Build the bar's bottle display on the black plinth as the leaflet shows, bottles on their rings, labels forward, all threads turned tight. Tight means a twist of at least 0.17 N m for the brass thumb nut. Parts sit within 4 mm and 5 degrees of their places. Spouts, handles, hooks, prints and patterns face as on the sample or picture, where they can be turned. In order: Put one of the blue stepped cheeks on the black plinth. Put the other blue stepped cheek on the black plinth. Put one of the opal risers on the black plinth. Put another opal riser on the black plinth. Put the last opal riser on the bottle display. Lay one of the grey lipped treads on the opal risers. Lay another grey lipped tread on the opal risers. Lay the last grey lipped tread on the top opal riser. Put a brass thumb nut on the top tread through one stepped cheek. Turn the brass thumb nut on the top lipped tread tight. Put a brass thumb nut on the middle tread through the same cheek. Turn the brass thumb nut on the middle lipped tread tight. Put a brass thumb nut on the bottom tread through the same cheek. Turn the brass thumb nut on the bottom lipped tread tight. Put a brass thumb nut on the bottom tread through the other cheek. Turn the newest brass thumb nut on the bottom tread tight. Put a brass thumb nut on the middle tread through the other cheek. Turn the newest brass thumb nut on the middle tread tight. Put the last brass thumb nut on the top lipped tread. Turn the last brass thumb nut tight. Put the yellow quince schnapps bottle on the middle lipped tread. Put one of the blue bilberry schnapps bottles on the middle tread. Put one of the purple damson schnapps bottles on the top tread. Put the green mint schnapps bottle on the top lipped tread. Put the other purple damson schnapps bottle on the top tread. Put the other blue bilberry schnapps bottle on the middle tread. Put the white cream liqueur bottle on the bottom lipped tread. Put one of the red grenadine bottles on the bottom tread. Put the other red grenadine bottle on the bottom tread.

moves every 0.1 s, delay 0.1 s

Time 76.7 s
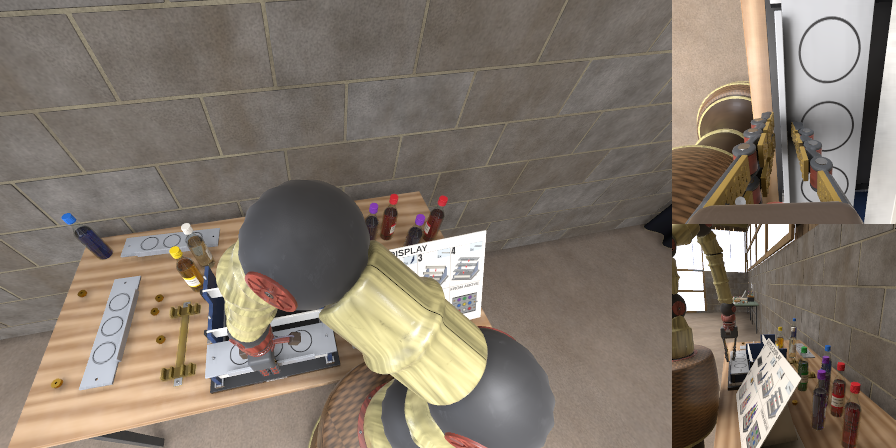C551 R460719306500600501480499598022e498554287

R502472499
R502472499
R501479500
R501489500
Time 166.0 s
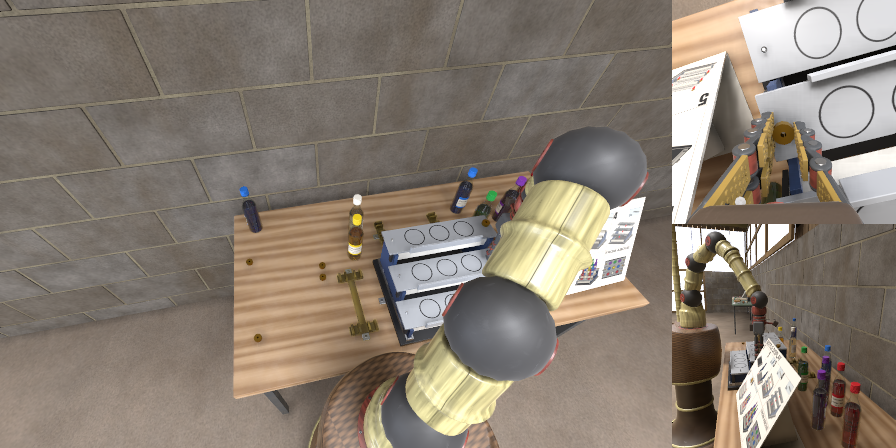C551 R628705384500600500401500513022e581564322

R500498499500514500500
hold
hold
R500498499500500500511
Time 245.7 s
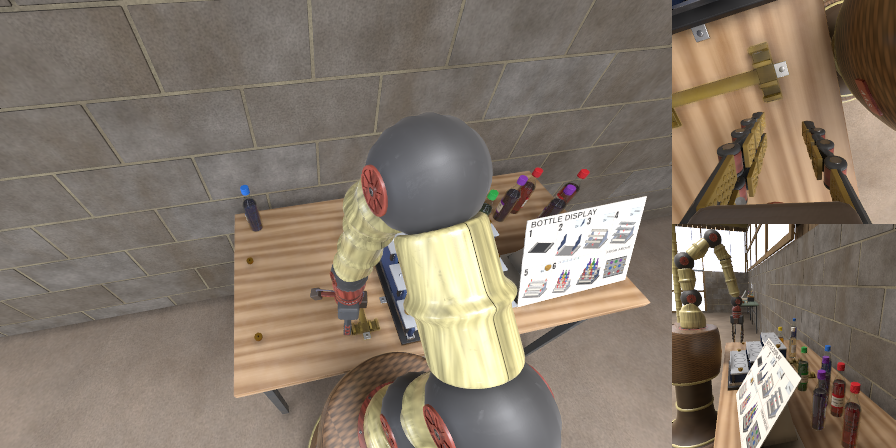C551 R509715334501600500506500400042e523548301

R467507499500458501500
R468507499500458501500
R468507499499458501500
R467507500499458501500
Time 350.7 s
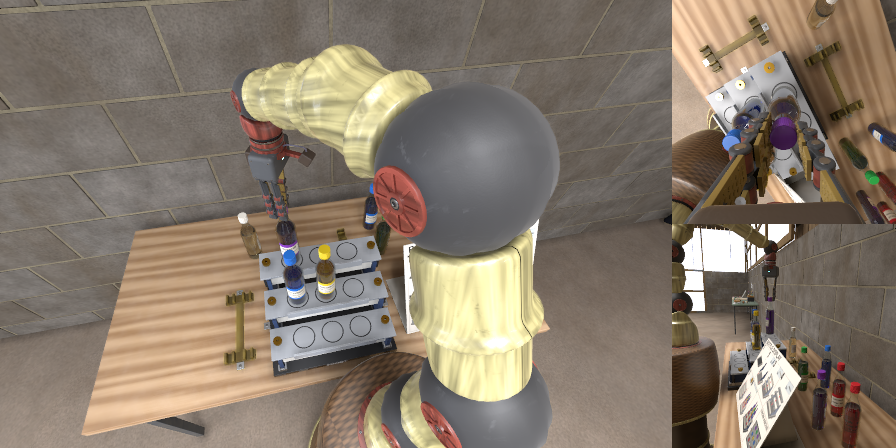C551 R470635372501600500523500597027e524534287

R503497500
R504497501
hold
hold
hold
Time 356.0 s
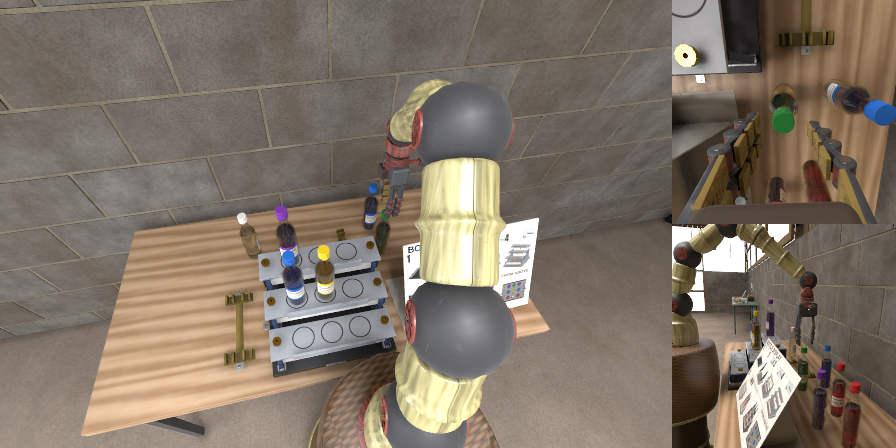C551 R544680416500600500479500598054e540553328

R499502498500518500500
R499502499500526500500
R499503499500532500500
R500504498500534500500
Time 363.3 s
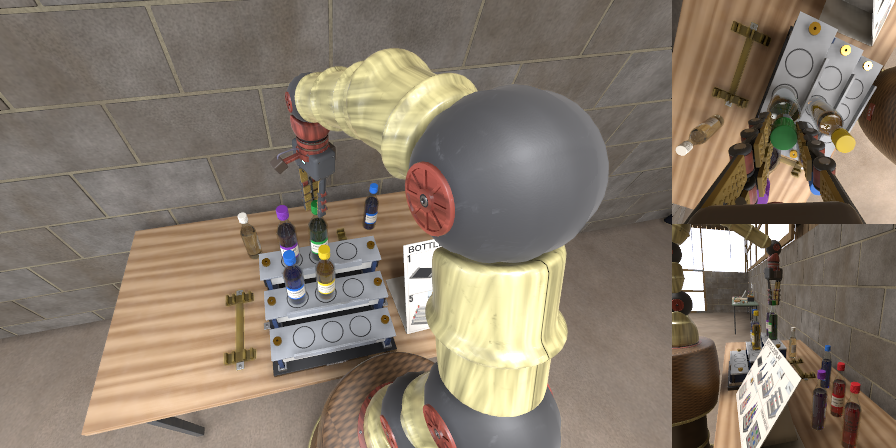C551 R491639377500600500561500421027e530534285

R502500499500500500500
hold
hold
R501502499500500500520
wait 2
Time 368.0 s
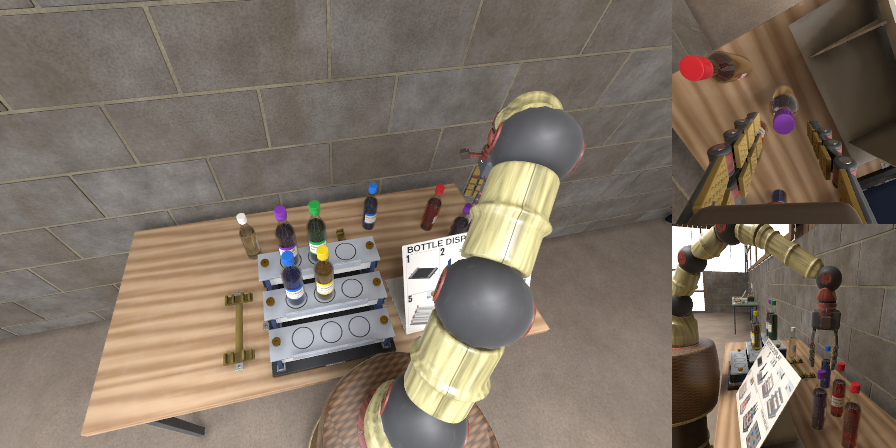C551 R613680423500600500480500402054e571566336

R499497498
hold
hold
hold
R499505499501499500500
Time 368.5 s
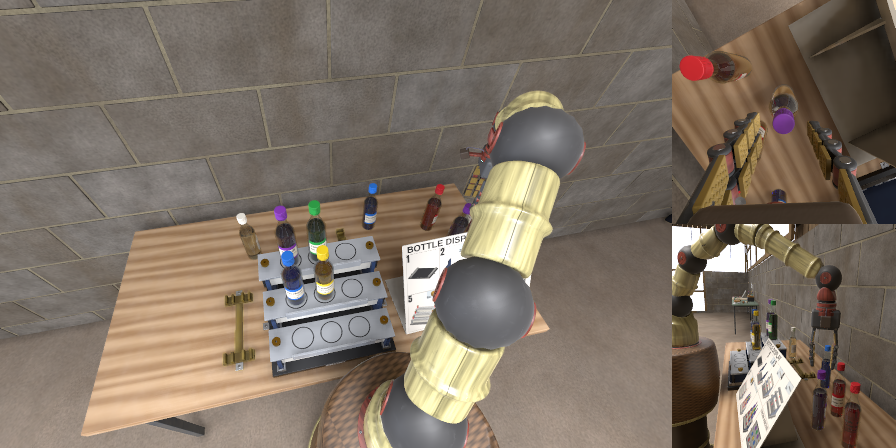C551 R613680423500600500480500402054e571566336

R498512499
R498517498
R499518499
R500516498
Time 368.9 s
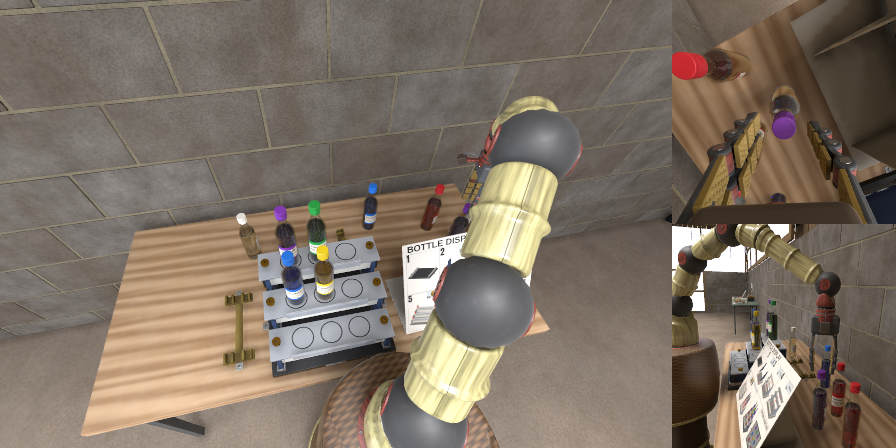C551 R613686423500600500481500402054e572568337

R500511498
R500504499
hold
hold
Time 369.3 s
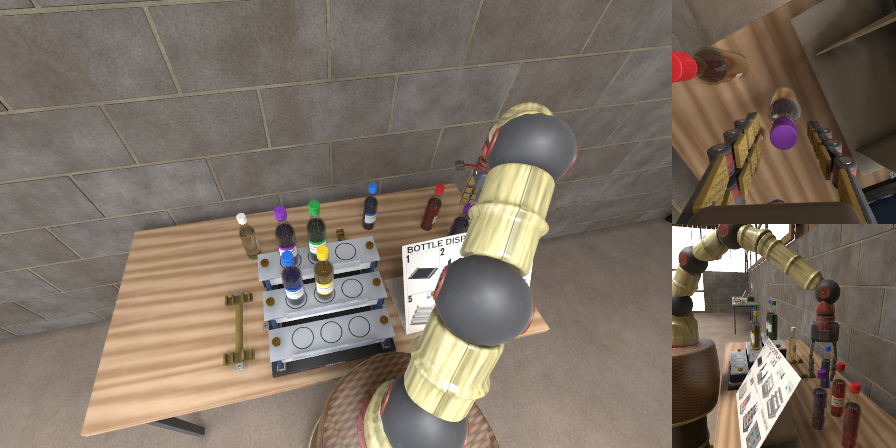C551 R613690423500600500481500402054e572570339

R499497498500500500462
hold
hold
hold
hold
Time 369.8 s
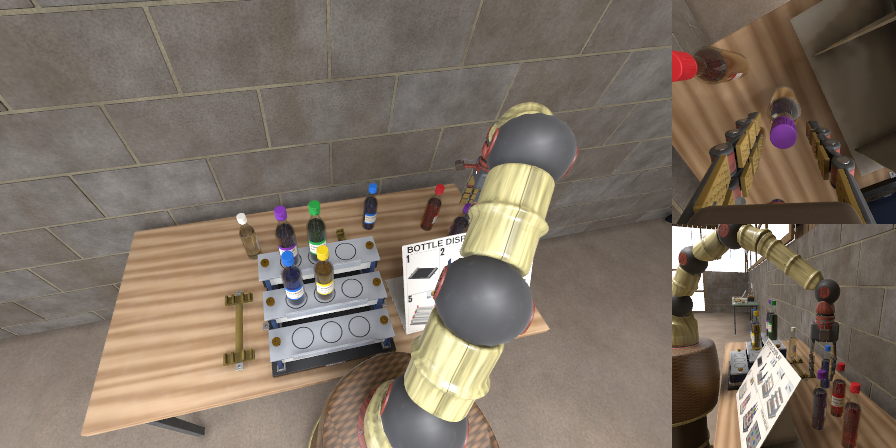C551 R613690423500600500481500402048e572570339

hold
hold
hold
hold
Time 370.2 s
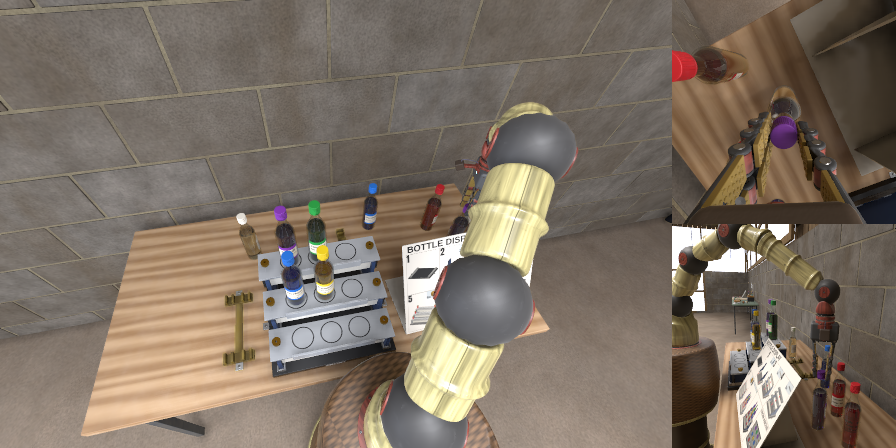C551 R613690423500600500481500402028e572570339

hold
hold
hold
hold
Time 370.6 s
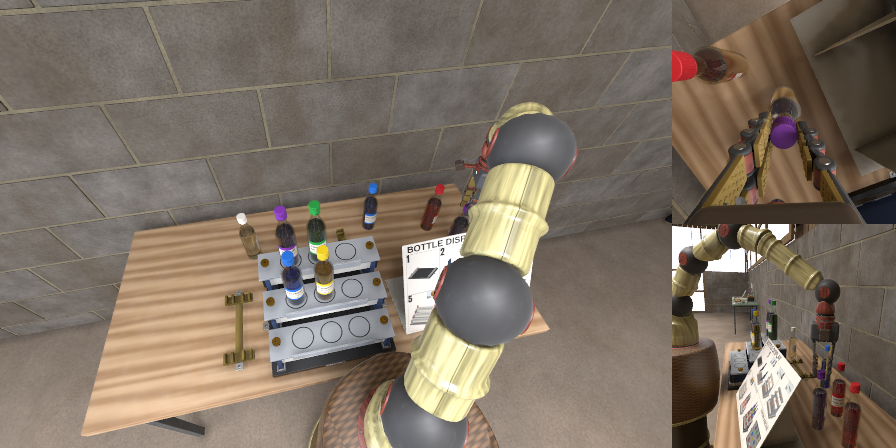C551 R613690423500600500481500402027e572570339

hold
R500492499
R499484498
R495468497501498500500
R489456495501495500500
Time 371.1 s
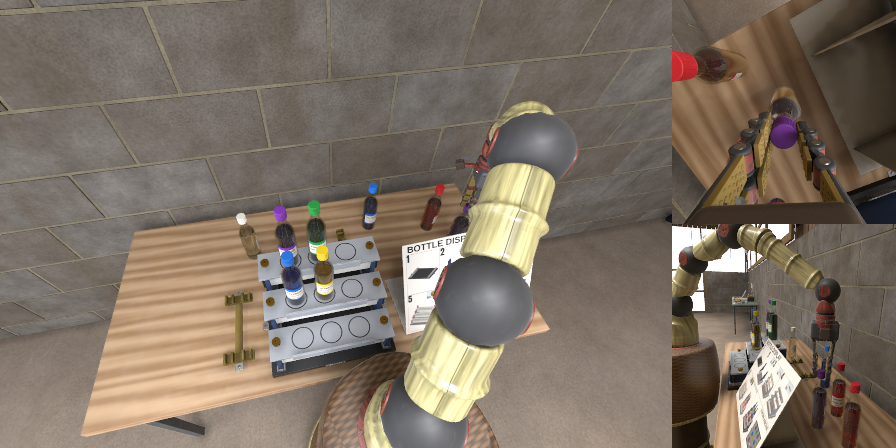C551 R613689422500600500481500402027e572569338

R480447491500490500500
R471447487500484499500
R464451485500478499500
R461457483500473500500
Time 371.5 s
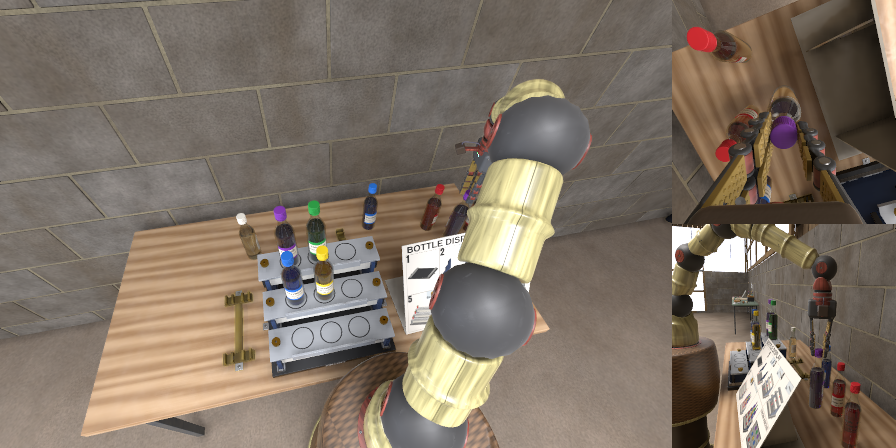C551 R605669419500600500495500400027e565558330

R461462483500469501500
R461467483500466501500
R461471483499465500500
R461473484499464500500
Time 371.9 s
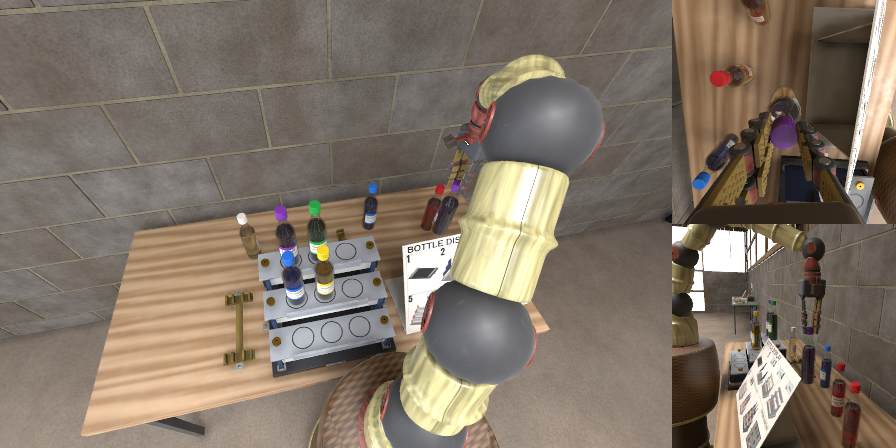C551 R589654413500600501538501407027e556548319

R462475484500463500500
R463477484500462500500
R463478484500462500500
R464479485500462500500
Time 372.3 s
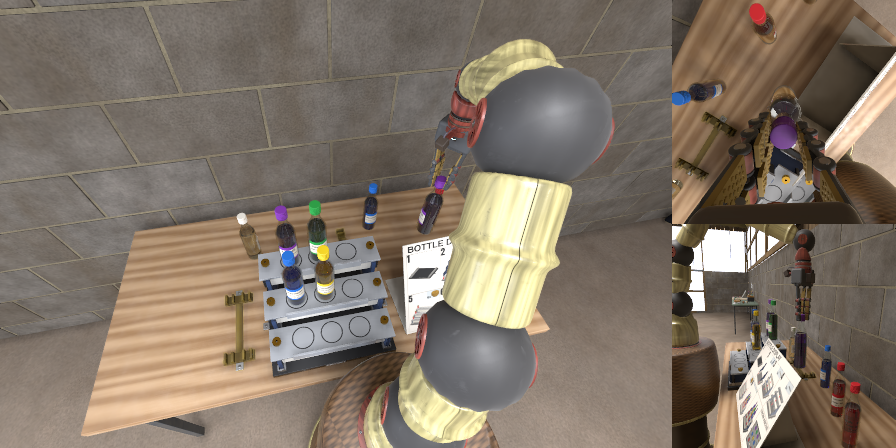C551 R573645406501600500580500440027e548541309

R464480485500461500500
R464481484499461500500
R464482484499462500500
R464482485500462501500
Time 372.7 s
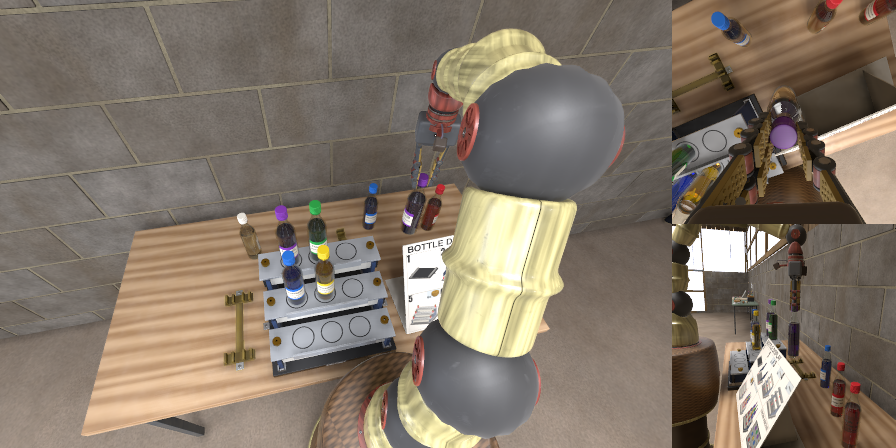C551 R558637400501600500600499493027e542537300

R463482484500462501500
R463482484500462500500
R461484483500463500500
R459486483500463500500
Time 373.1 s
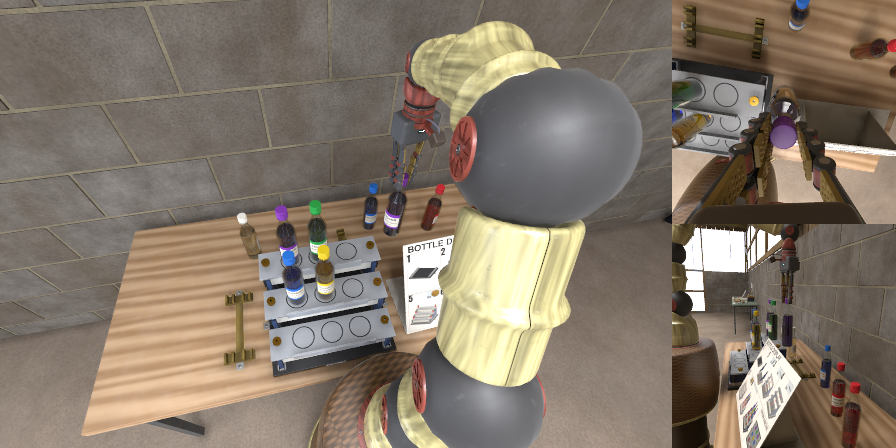C551 R543631394500600500588500547027e538535292

R458487482500464500500
R456489481500465500500
R457495481500468501500
R460502482500473501500
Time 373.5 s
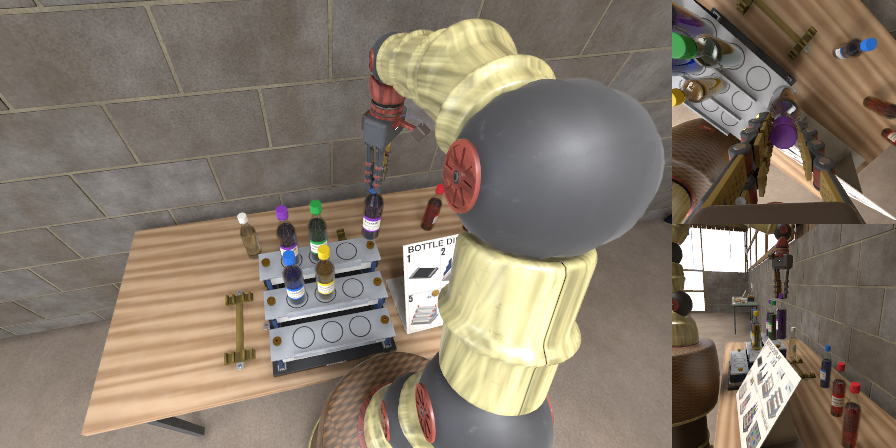C551 R525627387501600500552499586027e536533285

R469512486500482501500
R479518491499489500500
R490517496499495500500
R497511498
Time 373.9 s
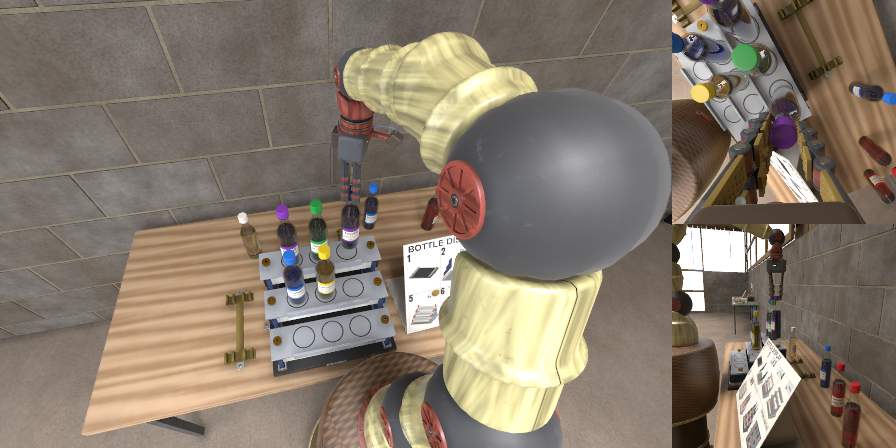C551 R511632382501600501524499597027e534533283

R501504499500500501500
hold
hold
hold
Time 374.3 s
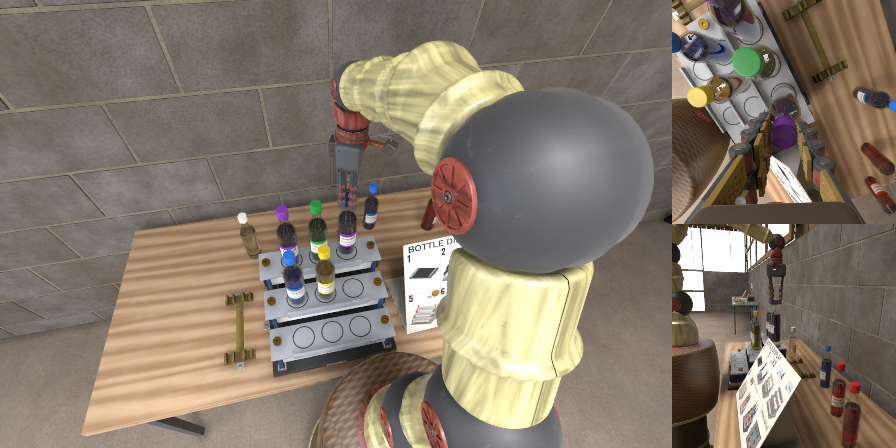C551 R510635381500600500523500597027e534533283

R500497499
hold
R501498499
R501502498
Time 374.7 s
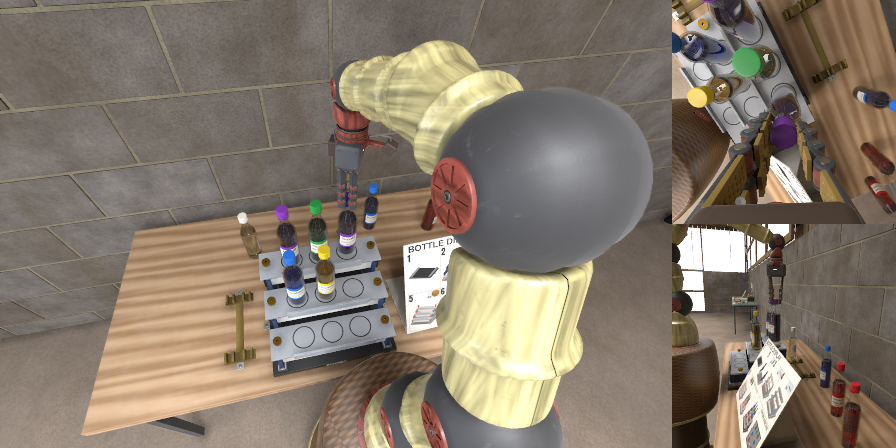C551 R510635381500600500523500597027e534533283

R501504498
R501505499
R501503499
R501503499
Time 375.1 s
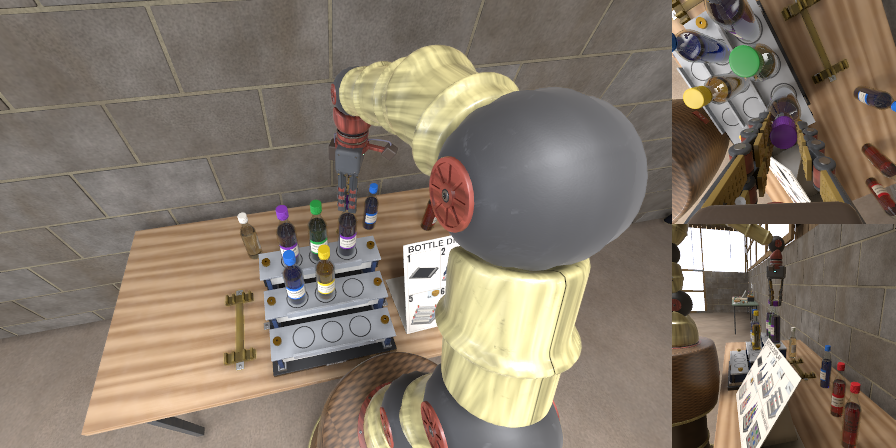C551 R511638381500600500523500597027e533534284

hold
hold
R501502498500500500520
hold
hold
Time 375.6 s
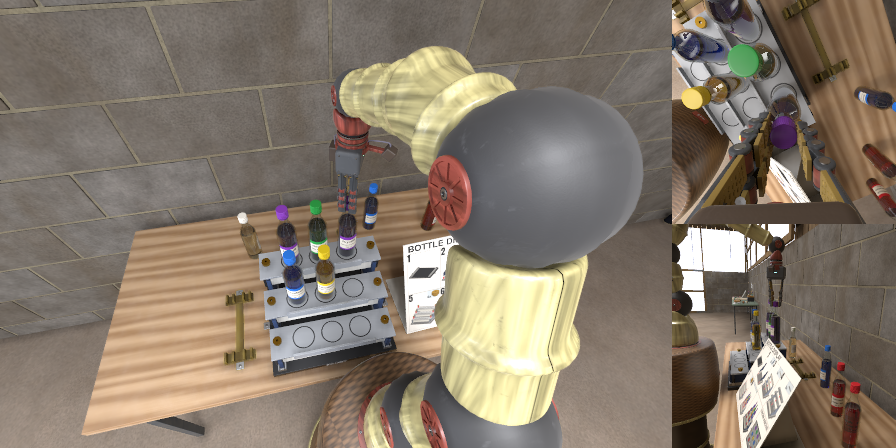C551 R511639381500600500523500597027e533534285

hold
hold
hold
hold
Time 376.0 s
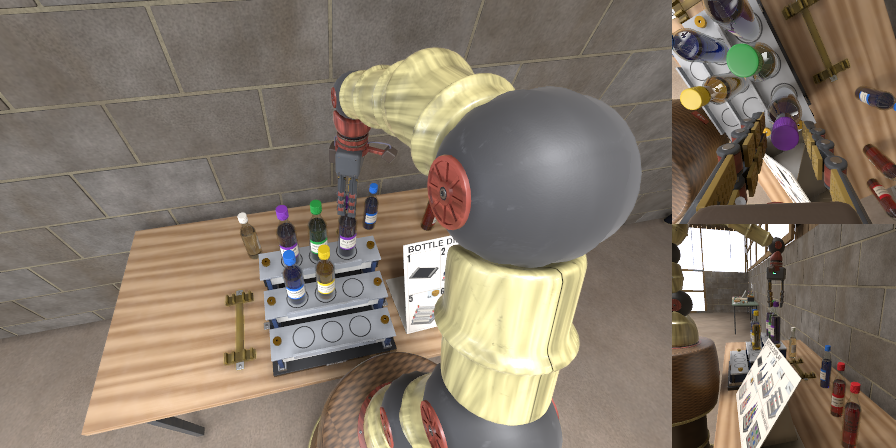C551 R511640381500600500523500597046e533534285

hold
R501495499
R500489500
R501478500
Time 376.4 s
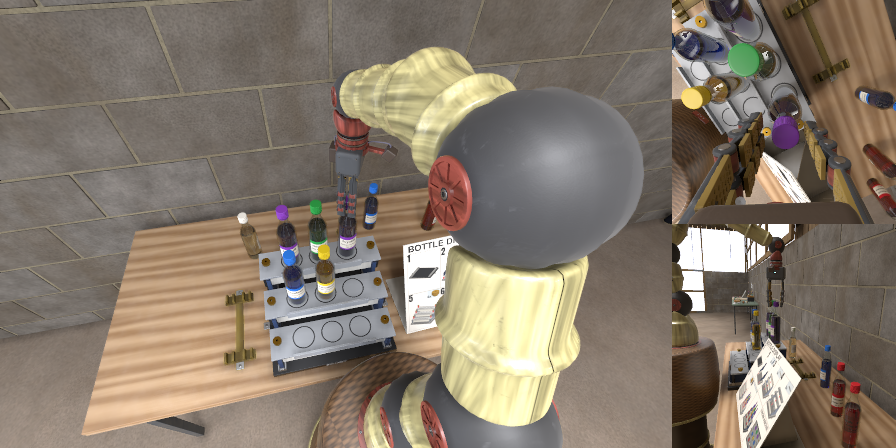C551 R511639381500600500523500597047e533534285

R502466501
R504464507500501500500
R507472515
R511486528500502500507
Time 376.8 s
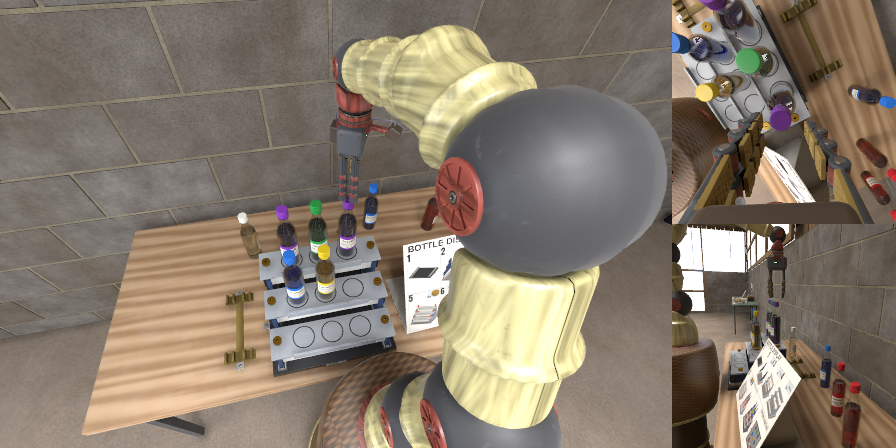C551 R512626383500600500524500597047e534533283

R516501540500504500500
R519514549500506500500
R521523552500507500500
R522529552501507500500
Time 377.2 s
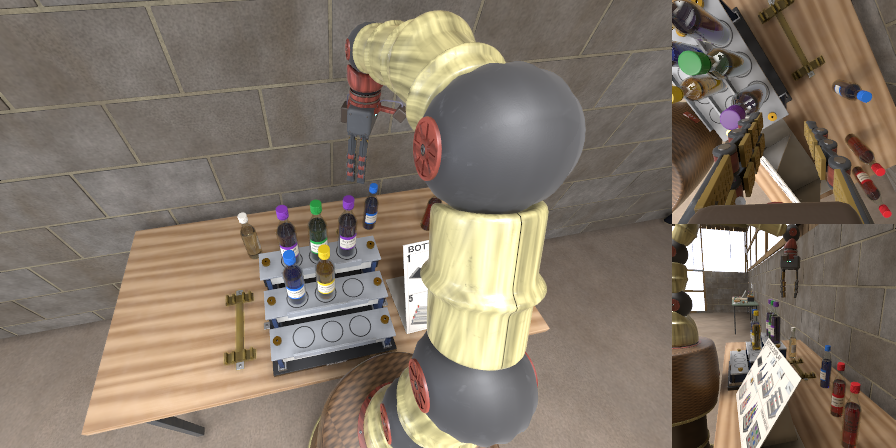C551 R518628401500600499530501595047e533535297

R521533550501508499500
R520535548501508499500
R519538547502507500500
R518541545502506500500
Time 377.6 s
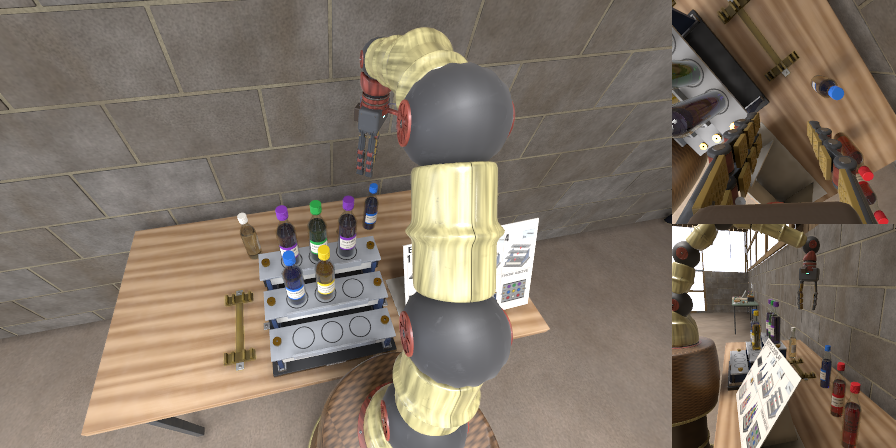C551 R526643422500600498540501592054e533545318

R517543543501506500500
R515546539501505499500
R513549534502504499500
R510547525
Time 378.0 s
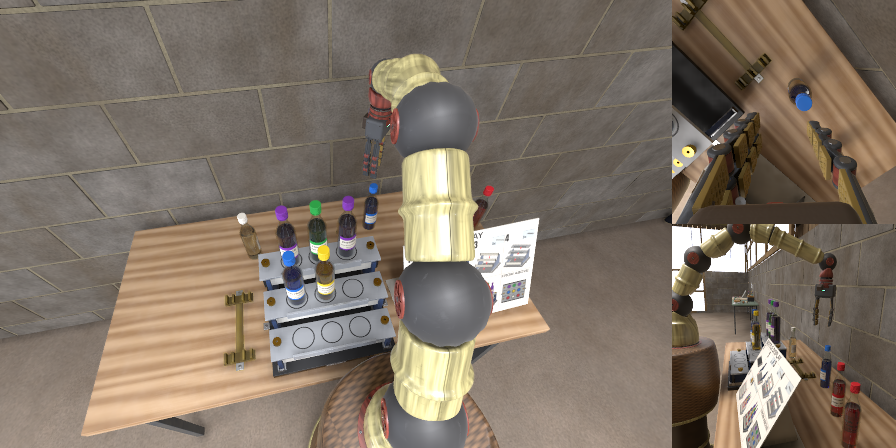C551 R533662440500600498547501588054e535559338

R506540515502501500500
R503530506
R500520501
R500510500
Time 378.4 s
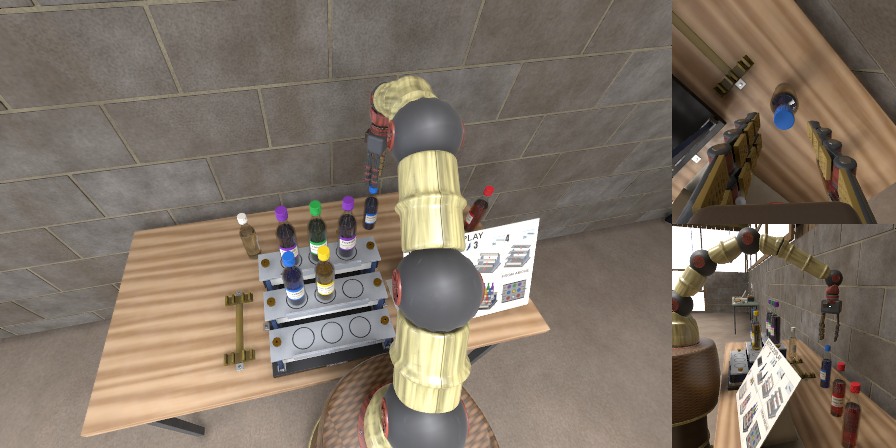C551 R536678446500600499549501587054e537569347

hold
hold
hold
R499505497
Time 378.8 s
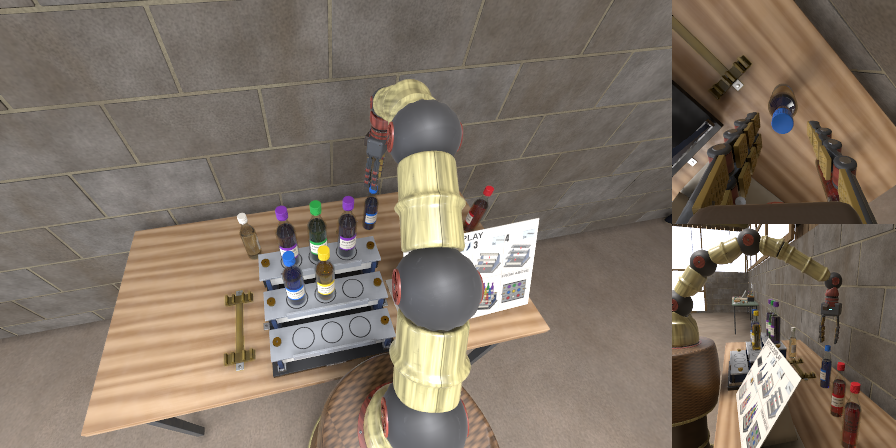C551 R536680447500600500549500587054e537570348

R498511497500501500500
R499517497
R499518498
R500515498
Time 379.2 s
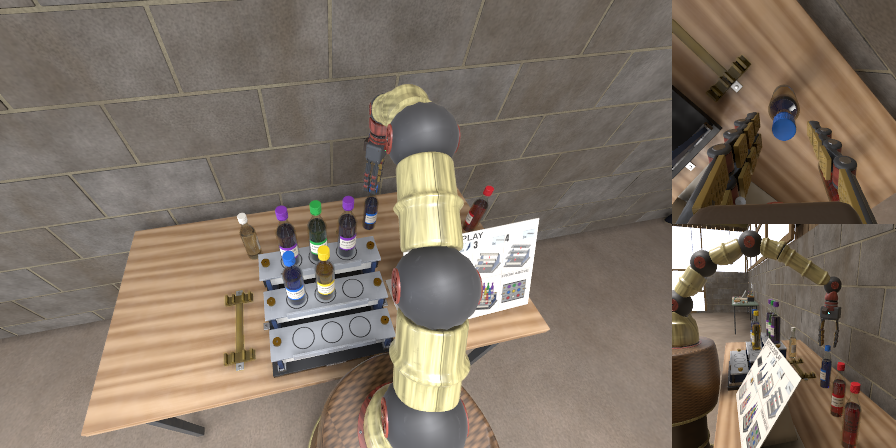C551 R535686446500600500549500587054e537572349

R500509499
R500503498
R499500498
hold
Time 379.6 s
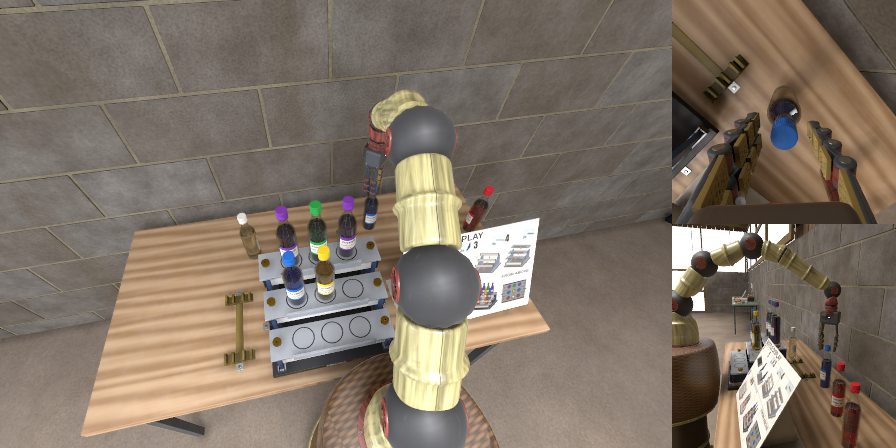C551 R535690446500600500549500587054e537574351

R500498499500500500462
hold
hold
R499498498
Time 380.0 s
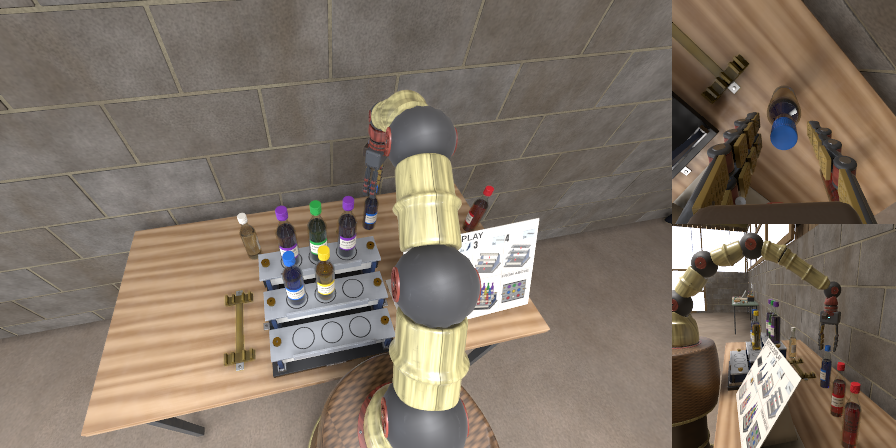C551 R535690446500600500549500587052e537574351

hold
hold
hold
hold
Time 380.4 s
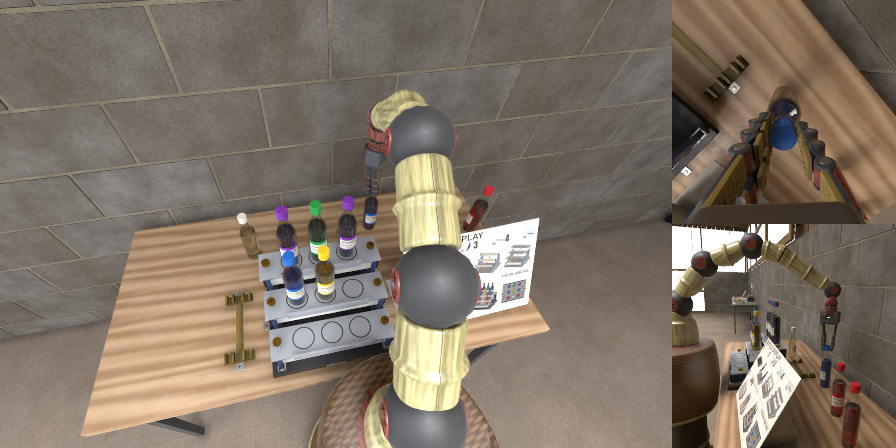C551 R535690446500600500549500587027e537574351

hold
hold
hold
hold
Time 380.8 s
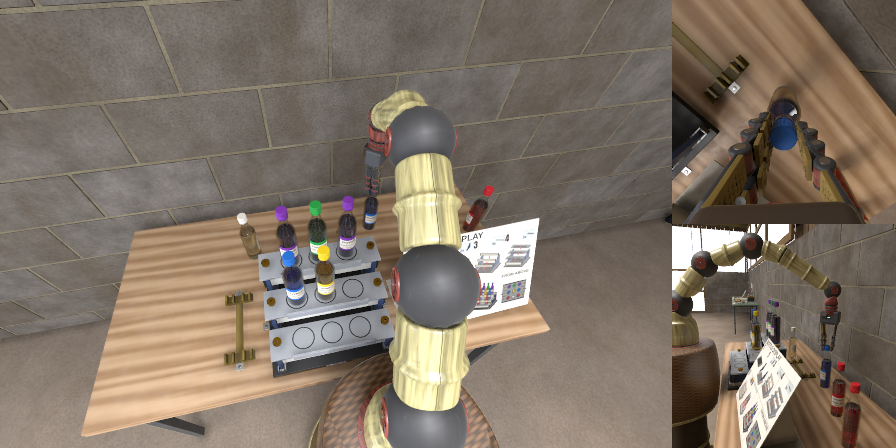C551 R535690446500600500549500587027e537574351

hold
hold
R500492498
R500483498
R500467498
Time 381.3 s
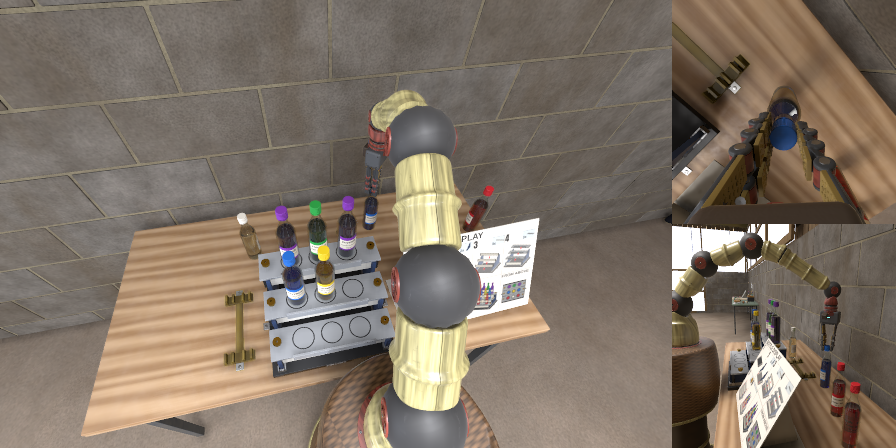C551 R535690446500600499549501587027e537574350

R499453495
R498440490
R497436484
R496436478
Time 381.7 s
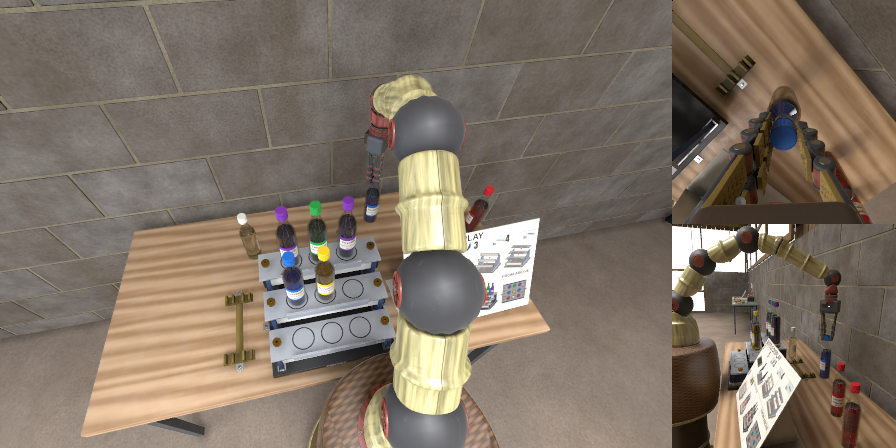C551 R535674443500600499549501587027e537566344

R496441471
R496445463
R497450457
R497456451500501500500
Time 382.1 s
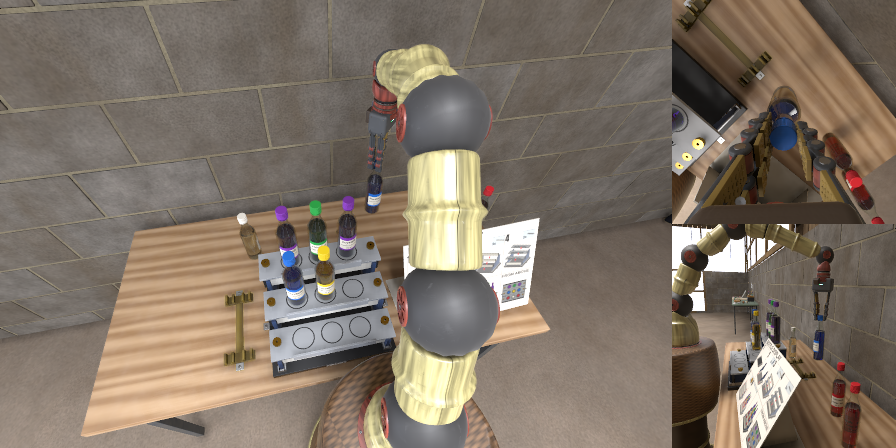C551 R534650433500600500550500587027e536552330

R498461446
R498468442
R499473440499501500500
R498478438
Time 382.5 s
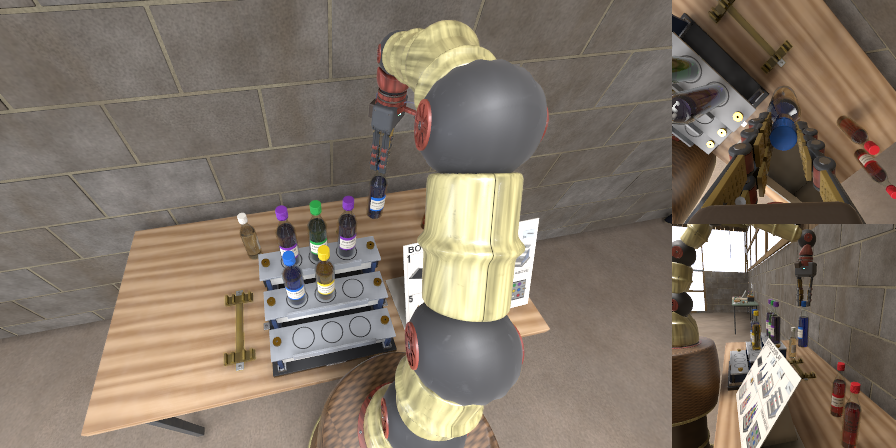C551 R533634412500600501550499586027e536540308

R497481437499501500500
R495486436499501500500
R492490437499501500500
R488496440499501500500
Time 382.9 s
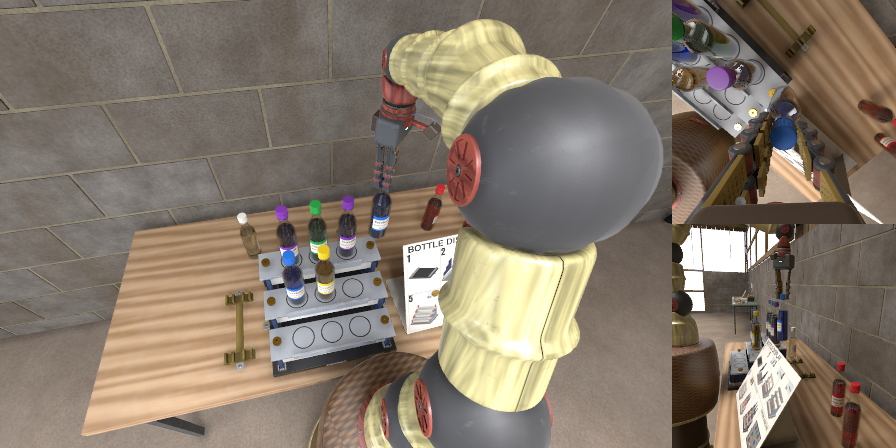C551 R533627386500600501552499586027e537533283

R483501445499501500500
R478509455
R475516466499501501500
R475526478
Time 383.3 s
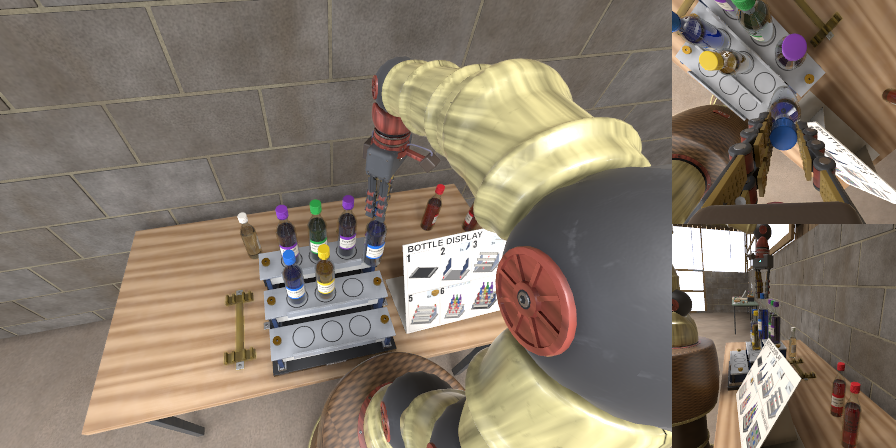C551 R526628365501600501553499585027e538532264

R477533487
R484535493
R491532496
R497523498
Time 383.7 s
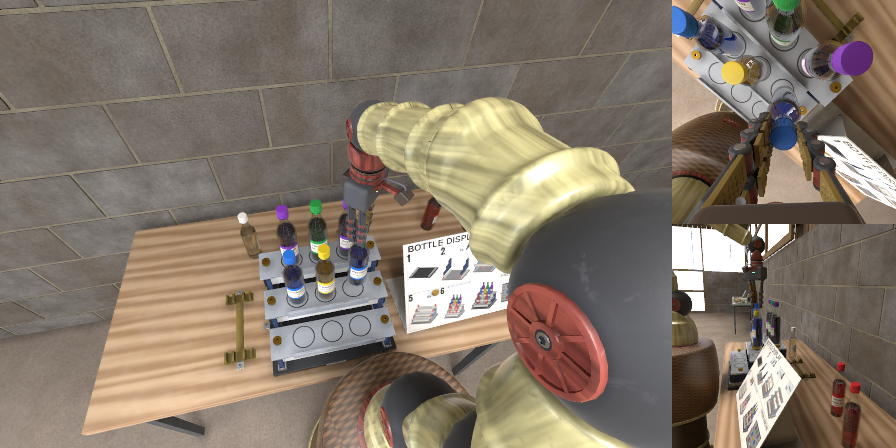C551 R517642358500600500554500584027e538533263

R500513499500500500500
R501504499
hold
hold
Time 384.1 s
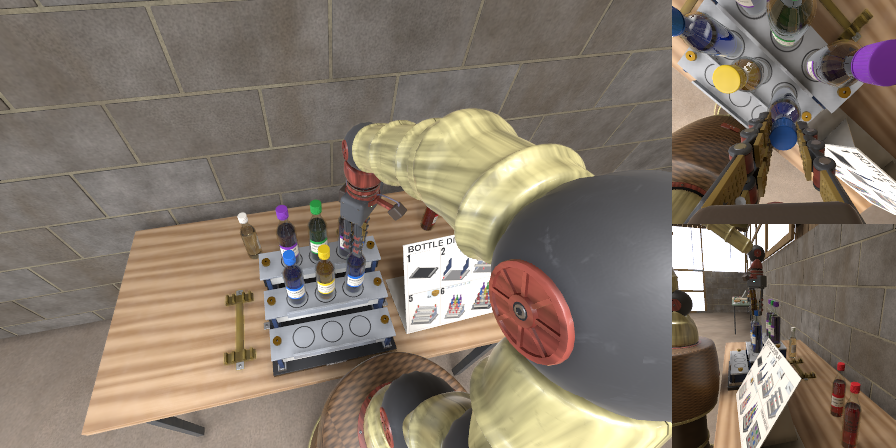C551 R516650357500600500554500584027e538533266

hold
hold
hold
R502498499
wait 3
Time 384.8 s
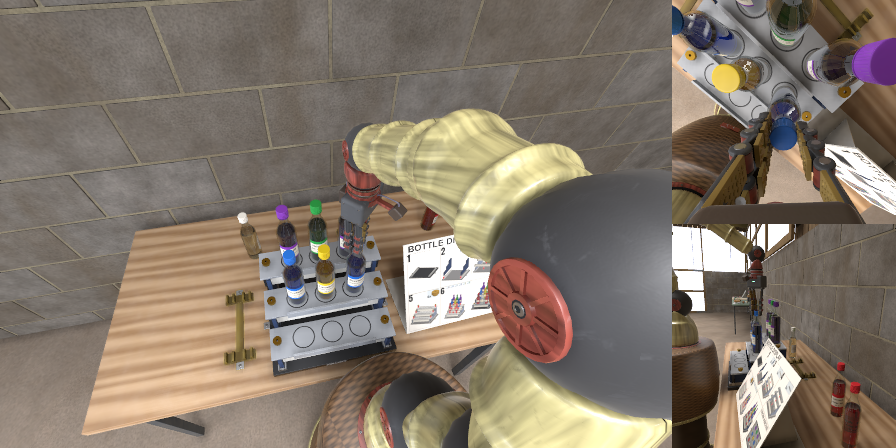C551 R516650357500600500554500584027e538533266

R500500501500501500500
R500503502
R500504501500501500500
R500503500
R501502499
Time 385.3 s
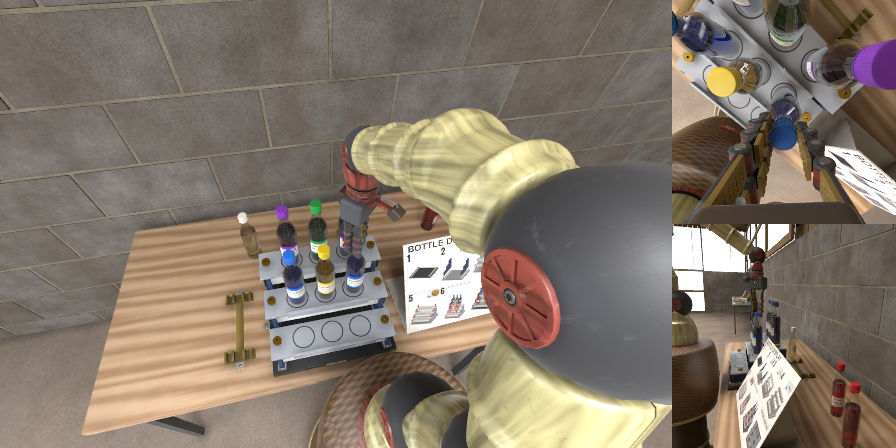C551 R516652358500600500555500584027e537534268

R501501499
R501500499
hold
hold
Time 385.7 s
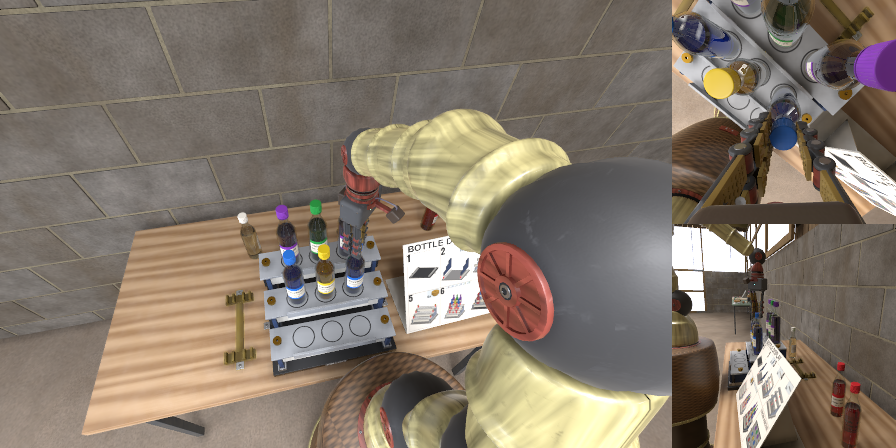C551 R515653358500600500555500584027e537534269

R501502499500500500520
hold
hold
hold
hold
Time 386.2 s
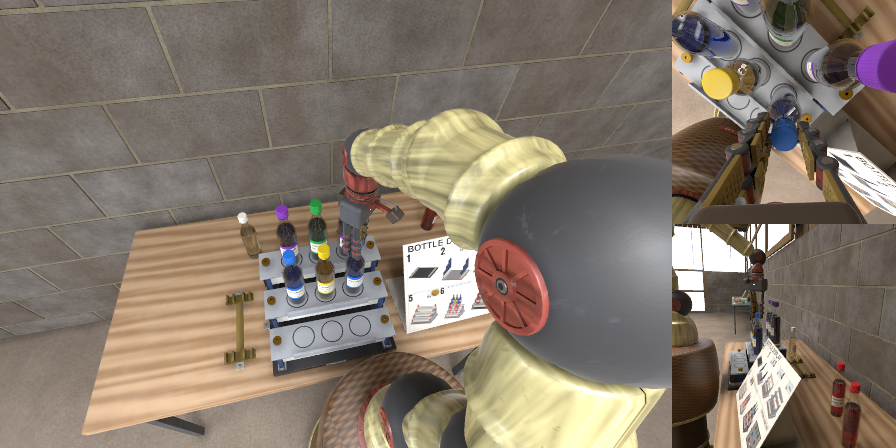C551 R515654358500600499555500584034e537534269

hold
hold
hold
R501495499
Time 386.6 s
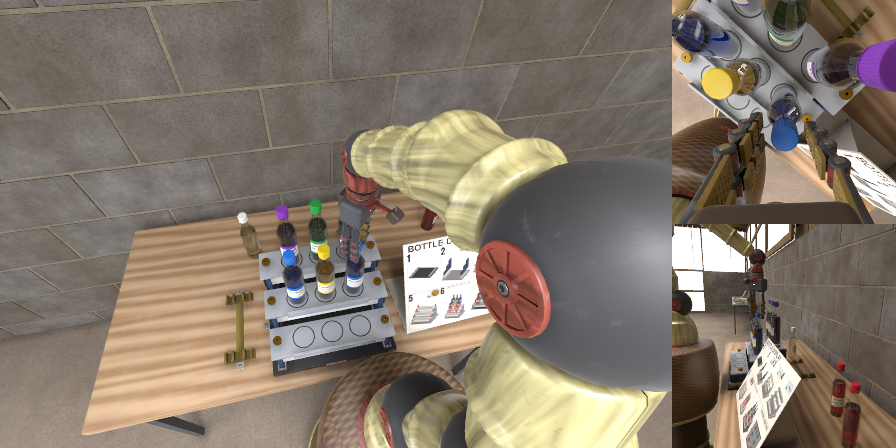C551 R515654358500600500555500584047e537534269

R501489499
R500477500
R499464500
R493456504
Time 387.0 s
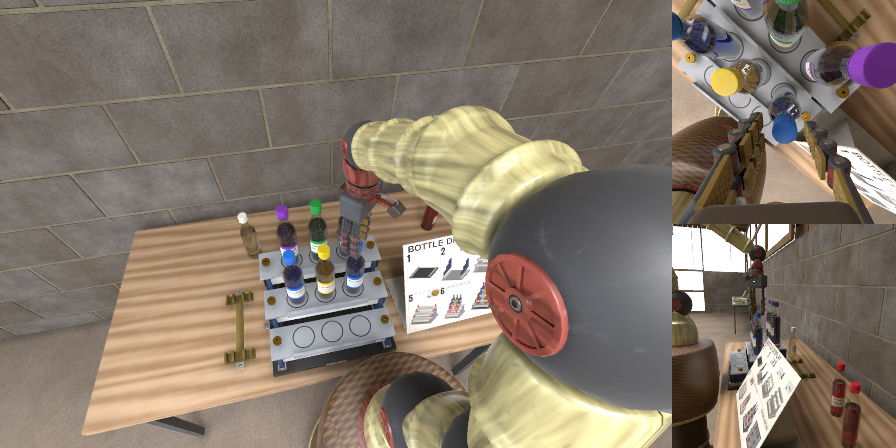C551 R515645358500600500555500584047e538533265

R484456509
R473462517500500500507
R463469524499499500500
R454478528
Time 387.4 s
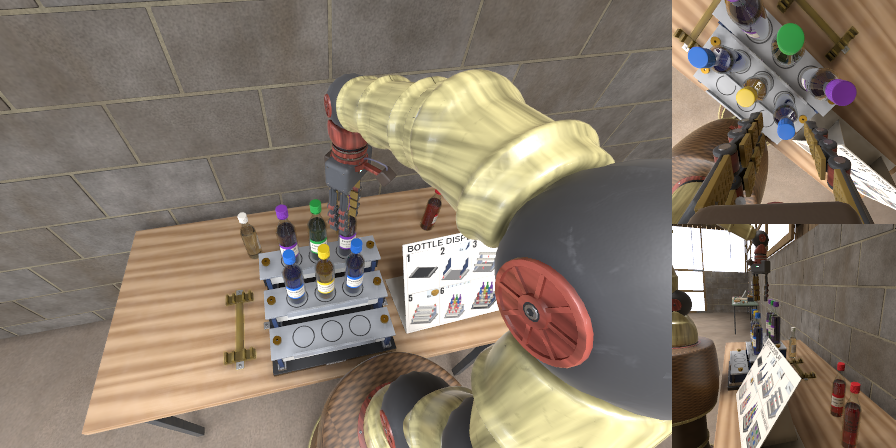C551 R506631364500600500555500584047e537532267

R449486531500498501500
R446493532500498501500
R446497532501498501500
R446501532501498501500
